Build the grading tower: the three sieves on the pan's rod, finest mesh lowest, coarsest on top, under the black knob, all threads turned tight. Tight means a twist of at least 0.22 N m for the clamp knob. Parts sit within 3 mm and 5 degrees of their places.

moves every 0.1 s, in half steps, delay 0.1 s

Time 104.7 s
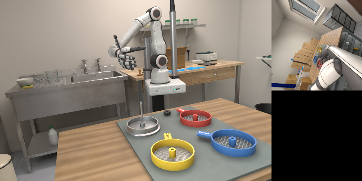C515 R501517547588495452456534417136t521485675i530648677m506649678r482650673l460647646e538453638

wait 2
Ri501500500m501500500r500485502l500497502
Ri503500500m502500500r501441491l502469509
Ri503500500m503500500r502416458l509424494
Rr503430424l510414454
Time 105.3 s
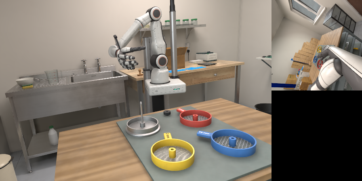C515 R501517547588495452456534417136t521485675i532648677m507649678r483608670l462626654e538453638

Rr501468434l506445436
Rr501494466l501486452
Ri501500500r501500492l500501478
Rr501500497l501500494
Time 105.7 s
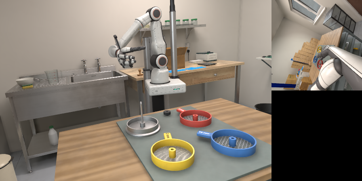C515 R501517547588495452456534417136t521484675i533648677m509649678r485556596l469554591e538453638

Rl501500497 B502498500
Rr500501499l501501498 B509494500
Rl501501498 B518488500
B527482500
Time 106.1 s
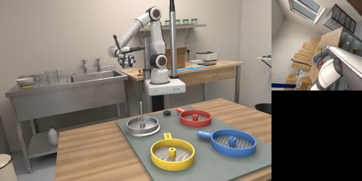C515 R499516545587495452456533417136t521484675i534648677m509649678r486557594l470555586e537453636

Rl500500499 B535477500
B542472500
B547469500
B551467500
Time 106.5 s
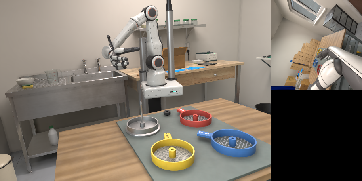C515 R489517528587495452456534417136t521484675i534648677m509649678r486557594l469555585e528453621

B554464500
B556463500
B556463500
B554465500
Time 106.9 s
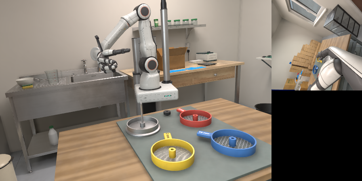C515 R475517503588495452456534417136t521484675i534648677m509649678r486557594l469555585e514453597

B550467500
B545470500
B540473500
B532478500
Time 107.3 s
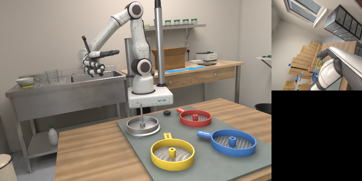C515 R462517481588495452456534417136t521484675i534648677m509649678r486557594l469555585e500453574

B524484500
B516490500
B508495500
R503498503
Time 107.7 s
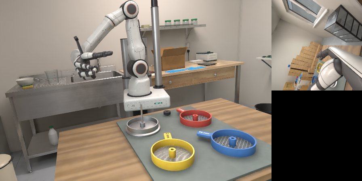C515 R456517471588495452456534417136t521484675i534648677m509649678r486557594l469555585e493453562

hold
hold
hold
R512508488514492498500
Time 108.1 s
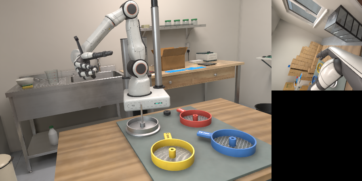C515 R456517471588495452456534417136t521484675i534648677m509649678r486557594l469555585e493453562

R524518476532482492500
R537526462547474488500
R544534452558468489500
R548538447567468493500
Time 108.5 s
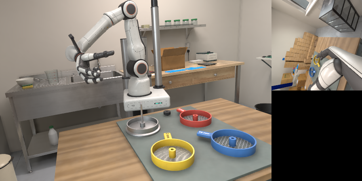C515 R461520467593499462469553421136t521484675i534648677m509649678r486557594l469555585e491453560

R551540446571470499500
R551542446572476511500
R550542443572480521500
R546540442567484530500
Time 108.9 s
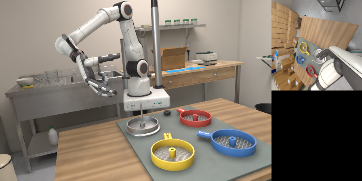C515 R474532455598514490483590460136t521484675i534648677m509649678r486557594l469555585e483455550

R545540439563490540500
R544538436552494550500
R546534433544496559500
R545532430530500564500
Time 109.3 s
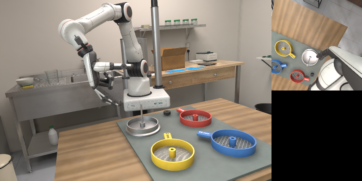C515 R483542442588546510454589500136t521484675i534648677m509649678r486557594l469555585e483459534

R547530425518504567500
R549524421504506570500
R552520418488504569500
R557514418474504563500
